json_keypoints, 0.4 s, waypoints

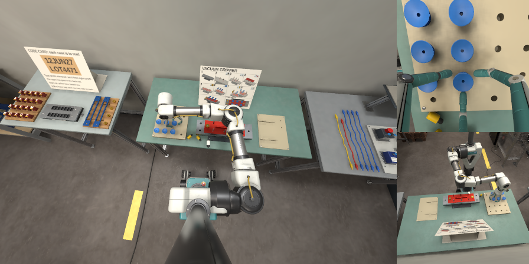R 519 186 49, 0 0 -100, 80 -59 0, 49, tips 0 -31 199, 26 16 200, -27 16 199. Base. Camera 103 -1 955, 36 1 -93, 1 -100 0
{"arm": {"points": [519.3, 186.3, 169.2, 491.5, 206.4, 49.1, 547.0, 165.4, 49.3], "thumb": [0.0, -30.7, 199.1], "index": [26.5, 16.0, 199.5], "middle": [-26.6, 16.2, 199.1]}, "base": [0.0, 0.0, 0.000]}

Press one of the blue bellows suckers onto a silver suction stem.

{"arm": {"points": [519.2, 186.3, 169.3, 504.2, 197.0, 49.3, 534.3, 174.8, 49.3], "thumb": [0.0, -18.3, 199.1], "index": [15.8, 9.5, 199.5], "middle": [-16.4, 9.3, 199.1]}}
